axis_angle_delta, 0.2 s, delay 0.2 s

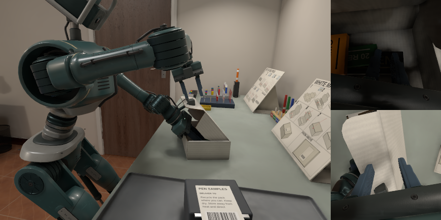R 461 -5 1009, 31 -1 -95, 95 -2 31, 46. L 485 -58 845, 74 -2 -67, -22 -95 -22, 19. Base. Camera 319 -783 1165, 4 96 -27, 100 -4 1

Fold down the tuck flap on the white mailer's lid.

right position: 0.0 0.0 0.0
left position: -0.5 0.4 0.9; rotation: -0.60 -0.65 0.47 4.0; gripper: 1.2
base: 0.0 0.0 0.0
